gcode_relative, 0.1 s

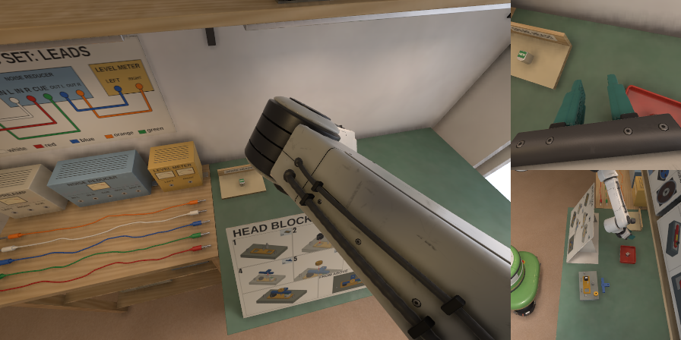R 907 -59 86, 61 29 -74, 42 -91 -1, 34. Base. Camera 514 178 681, 58 -14 -80, -24 -97 0

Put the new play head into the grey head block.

G91 G1 X3.6 Y21.1 Z0.5 A-0.3 B0.1 C-3.0 S33.8
